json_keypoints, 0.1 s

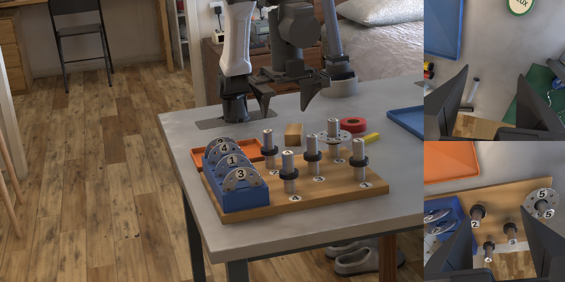R 398 -293 121, 1 0 -100, 1 100 0, 75. L 388 220 126, -1 -7 -100, 1 100 -7, 75. Camera 1521 -678 509, -92 20 -35, 24 96 -10
{"right": {"points": [396.4, -293.2, 241.1, 396.9, -340.7, 121.1, 398.2, -245.7, 121.1]}, "left": {"points": [389.2, 228.8, 245.4, 388.0, 267.8, 122.4, 387.2, 173.0, 129.1]}}

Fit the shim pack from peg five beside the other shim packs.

{"right": {"points": [396.4, -293.2, 241.1, 396.9, -339.6, 121.1, 398.2, -246.8, 121.1]}}
